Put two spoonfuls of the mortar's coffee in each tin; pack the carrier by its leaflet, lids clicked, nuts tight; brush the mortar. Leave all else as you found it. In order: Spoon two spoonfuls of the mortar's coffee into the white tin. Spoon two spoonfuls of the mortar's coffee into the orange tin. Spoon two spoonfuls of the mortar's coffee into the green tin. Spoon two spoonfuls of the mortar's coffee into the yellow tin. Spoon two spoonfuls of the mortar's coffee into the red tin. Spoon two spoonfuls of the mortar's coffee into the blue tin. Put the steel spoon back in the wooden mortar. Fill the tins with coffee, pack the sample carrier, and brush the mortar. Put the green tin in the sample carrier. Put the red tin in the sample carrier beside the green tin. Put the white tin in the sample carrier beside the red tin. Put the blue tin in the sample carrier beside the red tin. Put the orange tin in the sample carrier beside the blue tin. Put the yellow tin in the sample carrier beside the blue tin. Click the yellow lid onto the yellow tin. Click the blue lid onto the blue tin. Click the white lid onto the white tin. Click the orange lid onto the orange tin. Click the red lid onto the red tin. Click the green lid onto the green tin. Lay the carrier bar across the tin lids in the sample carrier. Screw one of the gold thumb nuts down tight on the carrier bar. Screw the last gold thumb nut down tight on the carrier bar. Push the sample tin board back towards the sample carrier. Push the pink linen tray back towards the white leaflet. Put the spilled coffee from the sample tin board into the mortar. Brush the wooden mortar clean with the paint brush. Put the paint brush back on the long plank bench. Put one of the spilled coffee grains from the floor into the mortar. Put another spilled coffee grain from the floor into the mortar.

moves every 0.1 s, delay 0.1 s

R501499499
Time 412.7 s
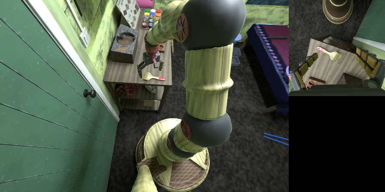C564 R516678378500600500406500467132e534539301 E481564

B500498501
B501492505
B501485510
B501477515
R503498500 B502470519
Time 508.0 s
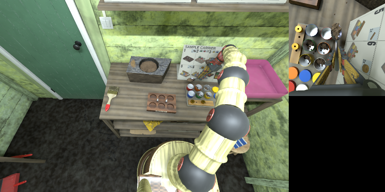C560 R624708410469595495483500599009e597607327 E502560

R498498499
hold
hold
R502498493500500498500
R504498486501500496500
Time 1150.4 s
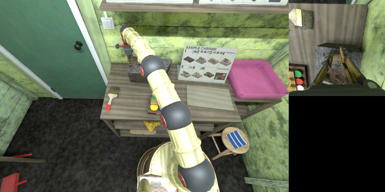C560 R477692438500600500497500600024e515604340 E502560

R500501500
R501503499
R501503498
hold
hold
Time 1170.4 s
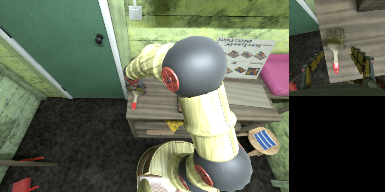C560 R492688369504597525599500485101e526546288 E502560

R500519517
R500521517501501500500
R500519513
R501516507
R502513504
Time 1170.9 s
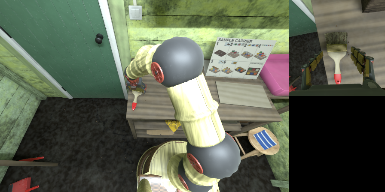C560 R492699376504597525599500484102e522554297 E502560

R502512503
R501510502
R501505501
hold
hold
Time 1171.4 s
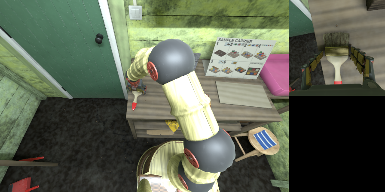C560 R492705378504597526599500484102e521557300 E502560

hold
hold
R501499503
R502499506
R502498504
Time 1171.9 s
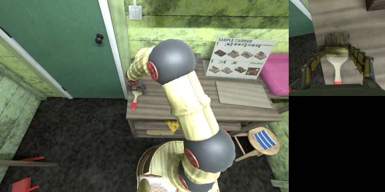C560 R492705379504597526599500484101e521557301 E502560

hold
hold
R501498499500500500460
R501499499500500500460
R501499499500500500460
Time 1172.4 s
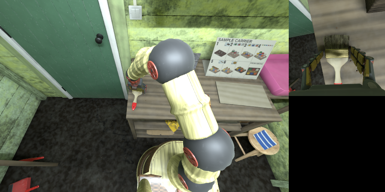C560 R492704380504597526599500484102e521557301 E502560

hold
R500498499500500500460
hold
hold
hold
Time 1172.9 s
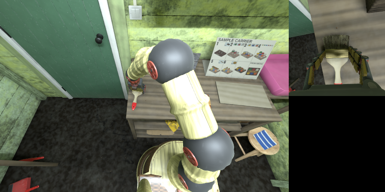C560 R492704380504597525599500484086e521557301 E502560

hold
hold
hold
R501493499
R501486499
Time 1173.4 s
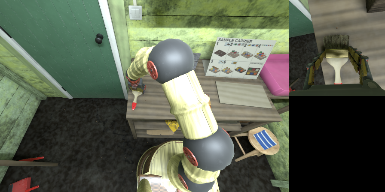C560 R492704380504597525599500484086e521557301 E502560

R501475499
R501465499
R502460504499503501500
R506461510497507503500
R511462522495515505500
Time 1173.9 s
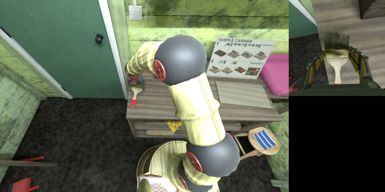C560 R493691381504597525598500482086e525550296 E502560

R516462534494523508500
R519462540493527510500
R520462542493528510500
R520465542493528510500
R519469542493529510500
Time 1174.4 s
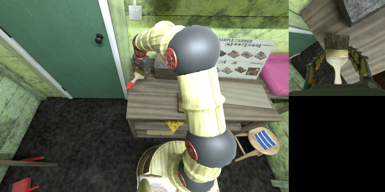C560 R501671398498599513582510443086e532550302 E502560

R520474542492529510500
R520479542492529510500
R520485543493530511500
R521490544493530511500
R521493543493529510500
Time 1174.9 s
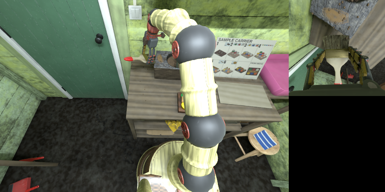C560 R512658424481598503530509405086e541563323 E502560

R520494542494528510500
R515495533496523508500
R511497521497516506500
R505497509499508503500
R502497502500503501500
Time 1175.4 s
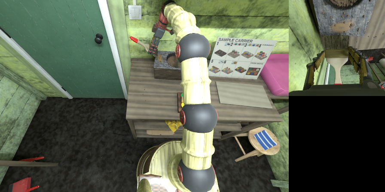C560 R520657441468595503489499401086e547576334 E502560

hold
hold
R501508499
R501517499
R502521498501500501500
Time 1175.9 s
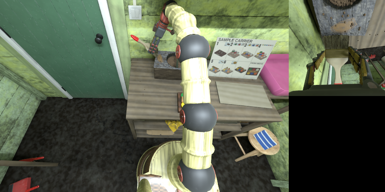C560 R520659442468595503487499401086e547578335 E502560

R506517498
R515509498500502500500
R522501500500503500500
R525498501500503501500
R525499500500504501500
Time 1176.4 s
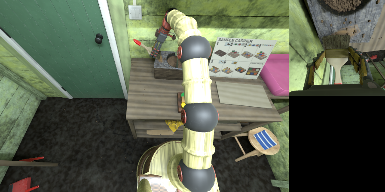C560 R525665442468595505485500401086e550578335 E502560

R525499500500507500500
R525498500500509500500
R525499500500512500500
R524497501500514500500
R517487501500511500500
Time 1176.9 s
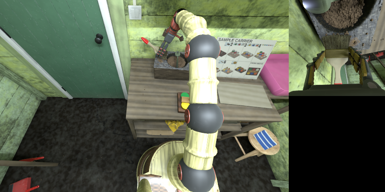C560 R540666443469594510468500405086e557575332 E502560

R506480499500506500500
R484480491500497500500
R462486482500489500500
R449492476500485499500
R447497475500484500500
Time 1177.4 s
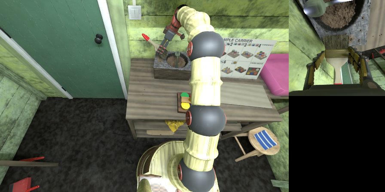C560 R532659439469595510471500404086e551569328 E502560

R462506481500488501500
R481514488500493501500
R499516494500496501500
R511512497500497501500
R519506497500498501500
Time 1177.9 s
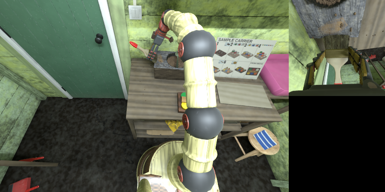C560 R519664432468595504487500401086e548569327 E502560

R523501496500497500500
R524498496500497500500
R524498497500497500500
R524499497500497500500
R525499497500497500500
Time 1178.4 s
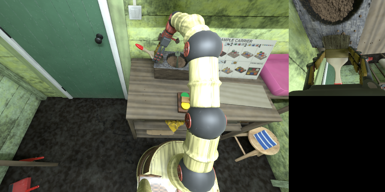C560 R531665431468595503493500400086e553569328 E502560

R522496497500497500500
R517491496500498500500
R501483493
R482478489500501500500
R462482482500503500500
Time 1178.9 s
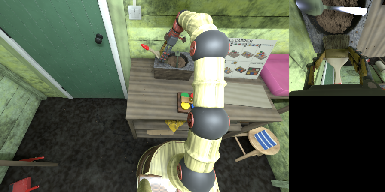C560 R536661428467594502496500400086e554565324 E502560

R451492477500504500500
R456497478500504500500
R469497484
R486497492499501501500
hold
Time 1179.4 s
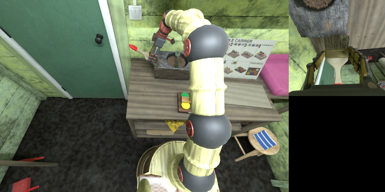C560 R516658420468595504490501400086e546558317 E502560

hold
R501498499
hold
hold
R500498498
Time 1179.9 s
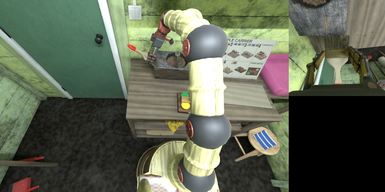C560 R516658420468595503490500401086e546558317 E502560

R500497498
hold
hold
hold
R502507499
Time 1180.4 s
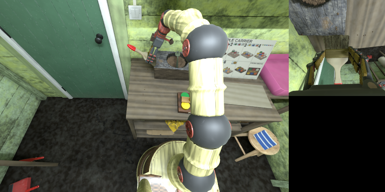C560 R515658420468595503490500401086e546558317 E502560

R503515499
R506517499500498501500
R511511499500497501500
R518505497501495500500
R522500495501493500500
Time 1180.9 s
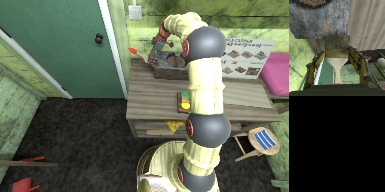C560 R519665419467594502493500400086e548561319 E502560

R523498495500492501500
R523499496499491500500
R523500497500491500500
R522499496500490500500
R521498494500488500500
